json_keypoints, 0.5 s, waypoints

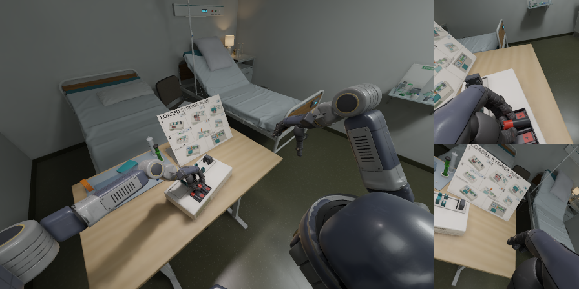R 380 -450 1159, 0 0 -100, 100 0 0, 96, tips 15 -12 123, 21 106 124, 4 106 125, -13 107 122, -28 104 102. L 490 -139 943, -33 -26 -91, -57 82 -3, 8, tips 16 -34 124, 24 -58 126, 6 -55 125, -10 -43 56, -22 -41 51. Base. Head -26 40. Camera 110 -39 1514, 68 -33 -65, -44 -90 0
{"right": {"points": [380.7, -450.2, 1278.8, 322.4, -450.0, 1159.0, 438.4, -450.0, 1158.7], "thumb": [14.9, -12.0, 123.1], "index": [21.1, 105.6, 124.2], "middle": [3.9, 106.3, 125.3], "ring": [-12.6, 106.7, 121.6], "little": [-28.1, 104.3, 102.2]}, "left": {"points": [529.0, -108.0, 1052.3, 482.0, -128.1, 942.8, 497.7, -150.9, 943.7], "thumb": [15.9, -33.7, 124.2], "index": [24.2, -57.7, 125.5], "middle": [5.8, -55.2, 124.5], "ring": [-10.1, -42.8, 56.0], "little": [-21.8, -41.4, 50.8]}, "base": [0.0, 0.0, 0.000], "head": [-0.450, 0.705]}

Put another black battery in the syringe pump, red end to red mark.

{"right": {"points": [380.5, -450.0, 1279.0, 322.3, -450.0, 1159.1, 438.3, -449.9, 1158.9]}, "left": {"points": [528.9, -108.4, 1051.7, 475.2, -118.9, 941.9, 504.1, -160.7, 943.5], "thumb": [15.7, -20.3, 124.3], "index": [24.2, -71.8, 125.5], "middle": [5.8, -73.1, 124.8], "ring": [-10.2, -42.8, 59.0], "little": [-21.8, -41.4, 53.8]}, "base": [-0.2, -0.1, 0.000]}
